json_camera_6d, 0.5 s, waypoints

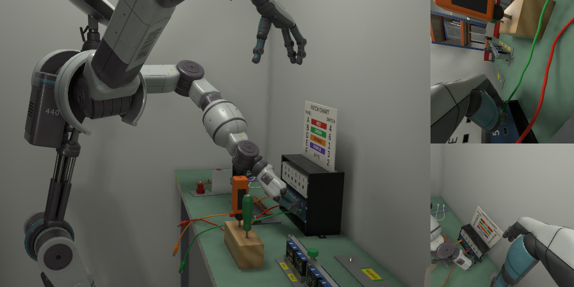R 179 -249 1339, -1 98 19, 86 -8 50, 119, tips 21 -14 152, 30 130 154, 6 130 155. L 270 221 1546, 72 66 23, -17 -15 97, 0, tips 23 -46 152, 25 -72 155, 9 -55 79. Base. Camera 1470, 2 -98 -19
{"right": {"position": [0.179, -0.249, 1.339], "rotation": [-0.505, -0.174, 0.846, 0.863, -0.085, 0.498], "gripper": 0.119, "thumb": [0.021, -0.014, 0.152], "index": [0.030, 0.130, 0.154], "middle": [0.006, 0.130, 0.155]}, "left": {"position": [0.270, 0.221, 1.546], "rotation": [-0.673, 0.740, -0.002, -0.171, -0.153, 0.973], "gripper": 0.000, "thumb": [0.023, -0.046, 0.152], "index": [0.025, -0.072, 0.155], "middle": [0.009, -0.055, 0.079]}, "base": [0.000, 0.000, 0.000]}

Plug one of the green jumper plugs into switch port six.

{"right": {"position": [0.181, -0.248, 1.341], "rotation": [-0.505, -0.174, 0.845, 0.863, -0.082, 0.498], "gripper": 0.119, "thumb": [0.021, -0.014, 0.152], "index": [0.030, 0.130, 0.154], "middle": [0.006, 0.130, 0.155]}, "left": {"position": [0.267, 0.222, 1.545], "rotation": [-0.665, 0.746, -0.002, -0.179, -0.157, 0.971], "gripper": 0.000, "thumb": [0.027, -0.084, 0.133], "index": [0.032, -0.031, 0.133], "middle": [0.009, -0.056, 0.078]}, "base": [0.001, 0.000, 0.000]}
